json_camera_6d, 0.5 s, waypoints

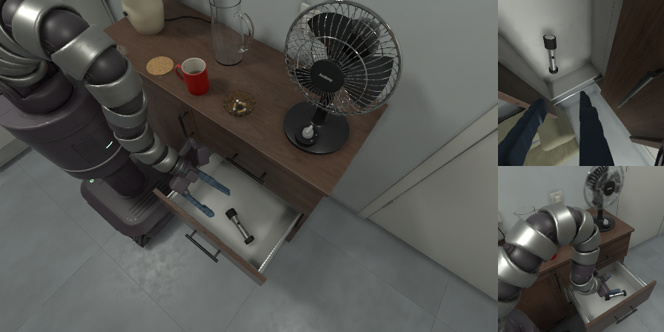R -85 97 890, 72 49 49, 55 -83 3, 77. Camera 1109, 1 -47 -88
{"arm": {"position": [-0.085, 0.097, 0.890], "rotation": [-0.420, -0.250, 0.872, 0.553, -0.833, 0.027], "gripper": 0.077}}

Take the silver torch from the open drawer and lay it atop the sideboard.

{"arm": {"position": [-0.058, 0.168, 1.003], "rotation": [-0.204, -0.314, 0.927, 0.685, -0.723, -0.094], "gripper": 0.064}}
